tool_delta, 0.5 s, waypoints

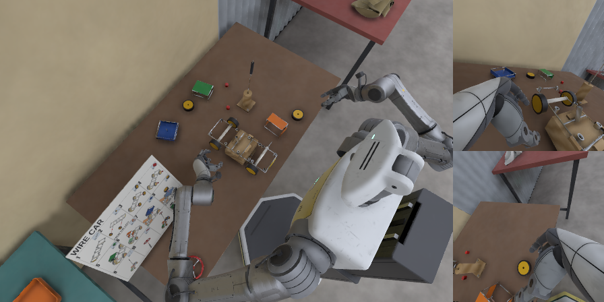R 444 1037 672, -83 55 -11, 29 59 75, 58, tips 10 0 134, 16 102 136, 7 47 80, -11 43 71. L -37 1134 430, 52 64 56, 73 0 -69, 39, tips 12 -13 134, 16 -89 135, 7 -47 80, -11 -43 72. Base. Camera 1204, 1 93 38, 100 -1 0

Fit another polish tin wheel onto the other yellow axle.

R443544460491501450499t501500500i500500500m500500500r500500499 L500500500500500500501t500500500i500500500m500500500r500499500
